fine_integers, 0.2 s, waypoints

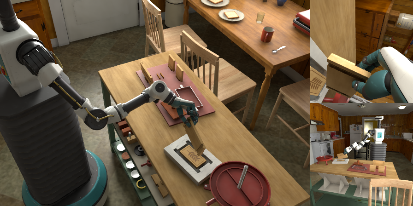R 468 -641 163, -23 -80 -55, 97 -22 -8, 6, tips 19 35 124, 26 56 125, 7 56 125, -10 43 56, -22 42 51. Base. Camera -300 -1281 1244, 47 55 -69, 76 -64 1
46765,-64052,16296,18220,15270,-10559,581,1868,3514,12419,2575,5612,12502,677,5579,12496,-1002,4340,5578,-2206,4217,5073,0,0,0

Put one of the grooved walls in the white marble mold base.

46242,-66226,14296,16901,16082,-9669,0,1566,6426,11111,2001,3905,11679,541,4320,11852,-1012,4356,5562,-2171,4224,5082,23,20,-3
